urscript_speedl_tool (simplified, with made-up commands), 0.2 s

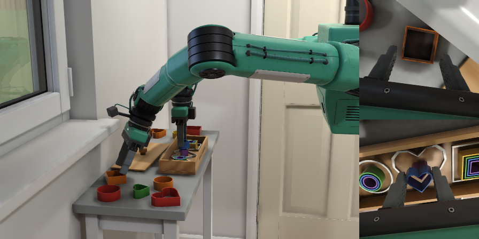R 3 418 1472, 0 100 1, 18 -1 98, 39. L -171 438 1287, -39 91 -11, -27 0 96, 66. Base. Camera 484, 0 23 97, 100 1 0

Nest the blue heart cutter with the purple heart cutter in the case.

right: speedl(in_tool([-0.003, 0.004, 0.012, 0.05, 0.03, 0.00]), a=5)
right: rq_move(184)
left: speedl(in_tool([-0.018, 0.002, 0.003, 0.00, 0.00, 0.00]), a=5)
left: rq_move(103)
set_base([0.000, 0.000, 0.00])
